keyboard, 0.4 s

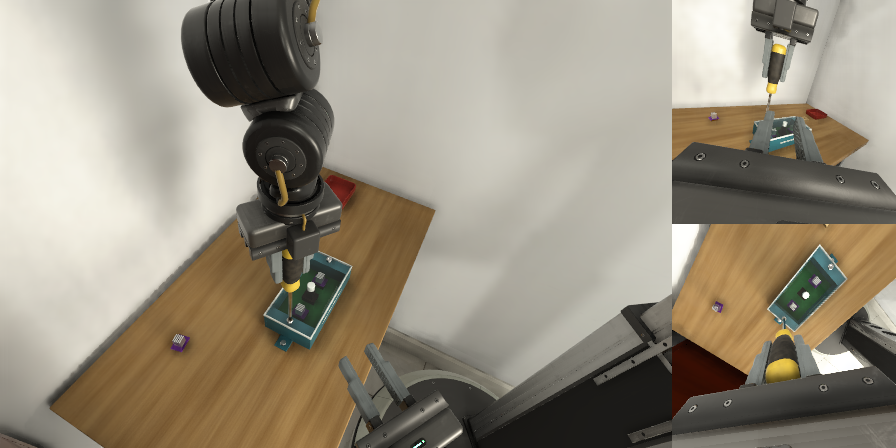R -25 393 278, -1 100 0, 88 1 48, 29. L 72 432 169, -49 0 87, 87 0 49, 28. Camera 1326, 7 73 68, 100 -10 0

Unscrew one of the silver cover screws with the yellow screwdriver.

R> a1 s1 q51 x29
